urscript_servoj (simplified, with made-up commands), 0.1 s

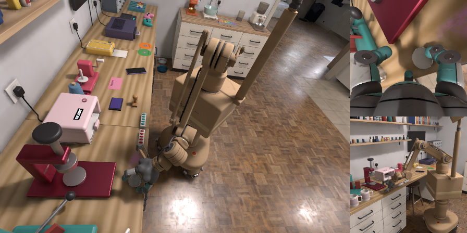R joints -20 63 151 -37 63 -121, 715 121 48, 61 -35 -71, -61 35 -71, 73, tips 0 -47 119, 40 23 120, -41 23 120. Torso joints 94. Camera 899 349 776, -58 -36 -73, -66 73 17
servoj([-0.3437, 1.0946, 2.6361, -0.6495, 1.0978, -2.1120])
rq_move(115)
set_thumb([0.000, -0.047, 0.119])
set_index([0.040, 0.023, 0.120])
set_middle([-0.041, 0.023, 0.120])
set_torso([0.094])

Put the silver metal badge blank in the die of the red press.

servoj([-0.3318, 1.1159, 2.6643, -0.6446, 1.0919, -2.1227])
set_thumb([0.000, -0.046, 0.120])
set_index([0.041, 0.024, 0.120])
set_middle([-0.041, 0.024, 0.120])
